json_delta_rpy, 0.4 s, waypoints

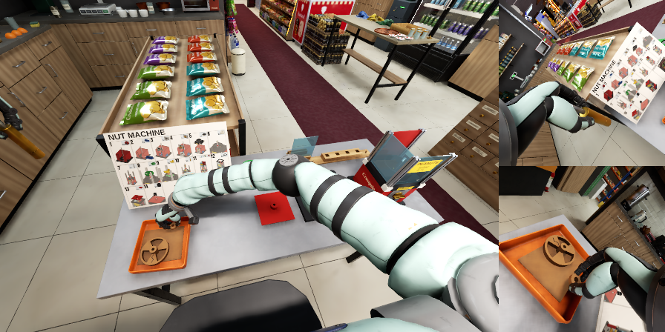R 411 179 68, 0 0 -100, 0 100 0, 14, tips 13 25 105, 18 52 105, 3 50 105. L 500 400 432, 0 0 -100, -97 26 0, 12, tips 13 -25 105, 18 -52 105, 3 -49 105. Base. Head -12 45. Camera 107 -14 670, 64 -15 -75, -21 -98 2

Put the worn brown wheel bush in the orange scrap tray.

{"right": {"position": {"x": -1.1, "y": 4.3, "z": -34.0}, "rotation": {"roll": -0.3, "pitch": 0.3, "yaw": 0.0}, "grip": 0.00, "thumb": {"thumb_x": 0.8, "thumb_y": 12.3, "thumb_z": -3.6}, "index": {"index_x": -1.0, "index_y": -8.8, "index_z": -2.8}, "middle": {"middle_x": -0.1, "middle_y": -3.1, "middle_z": -1.2}}, "left": {"position": {"x": 0.4, "y": 0.3, "z": 0.6}, "rotation": {"roll": -0.1, "pitch": 0.0, "yaw": 0.3}, "grip": 0.00, "thumb": {"thumb_x": 2.1, "thumb_y": -14.3, "thumb_z": -4.2}, "index": {"index_x": -1.2, "index_y": 12.4, "index_z": -4.7}, "middle": {"middle_x": 0.6, "middle_y": 3.2, "middle_z": -1.8}}, "base": {"forward": 0.0, "left": 0.5, "turn_left": 0.0}, "head": {"pan": 0.1, "tilt": 0.0}}
